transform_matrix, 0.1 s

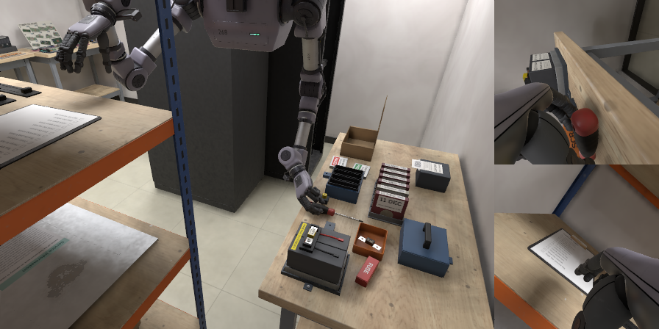R 536 -224 543, 26 -1 -97, 97 5 26, 96, tips 15 -12 123, 26 105 124, 5 106 125, -16 106 122, -40 102 103. L 209 374 26, 1 85 -53, -100 1 0, 47, tips 15 -16 124, 23 -78 125, 5 -78 125, -11 -40 66, -27 -38 60. Base. Camera 1144 476 755, -79 -33 -52, -39 92 0
right matrix: -0.049 0.965 0.257 0.536 0.998 0.055 -0.014 -0.224 -0.028 0.256 -0.966 0.543; gripper: 0.096; thumb: 0.015 -0.012 0.123; index: 0.026 0.105 0.124; middle: 0.005 0.106 0.125; ring: -0.016 0.106 0.122; little: -0.040 0.102 0.103
left matrix: -0.006 -1.000 0.012 0.209 -0.534 0.013 0.845 0.374 -0.846 -0.001 -0.534 0.026; gripper: 0.047; thumb: 0.015 -0.016 0.124; index: 0.023 -0.078 0.125; middle: 0.005 -0.078 0.125; ring: -0.011 -0.040 0.066; little: -0.027 -0.038 0.060
base: 0.000 0.000 0.000

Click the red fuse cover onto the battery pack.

left matrix: -0.007 -1.000 0.012 0.208 -0.534 0.013 0.846 0.374 -0.846 -0.001 -0.534 0.048; index: 0.023 -0.077 0.125; ring: -0.012 -0.041 0.065
